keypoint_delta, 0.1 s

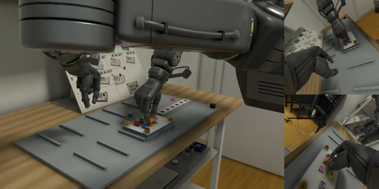R 31 300 734, 0 100 0, -62 0 -78, 2, tips 12 29 104, 13 51 106, 6 36 54, -8 33 50, -17 32 46. L -125 222 638, 0 100 0, -32 0 -95, 11, tips 12 -23 104, 12 -56 105, 6 -36 62, -8 -33 56, -18 -33 50. Base. Camera 361, 1 30 95, 100 -3 0

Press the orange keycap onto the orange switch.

R501501501497500496502500503t501512496i502488497m500500500r500500500l500500500 L500500500498500496501500504t500500500i500500500m500500500l500500500
